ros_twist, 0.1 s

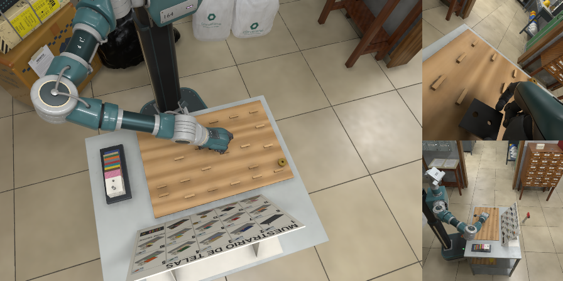R 473 -66 41, 0 -1 -100, 29 96 -1, 28, tips 17 18 107, 16 77 108, 7 44 65, -9 41 58, -21 40 53. Base. Camera 799 -317 946, -35 25 -90, 53 85 3

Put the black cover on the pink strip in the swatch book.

twist: {linear: {x: 0.001, y: 0.002, z: 0.073}, angular: {x: -0.03, y: -0.02, z: 0.04}}
gripper: {position: 0.013}
thumb: {thumb_x: 0.002, thumb_y: 0.023, thumb_z: -0.006}
index: {index_x: 0.005, index_y: -0.025, index_z: -0.010}
middle: {middle_x: 0.000, middle_y: 0.000, middle_z: 0.000}
ring: {ring_x: -0.009, ring_y: 0.008, ring_z: -0.006}
little: {little_x: 0.000, little_y: 0.000, little_z: 0.000}
cmd_vel: {linear: {x: 0.000, y: 0.000}, angular: {z: 0.00}}
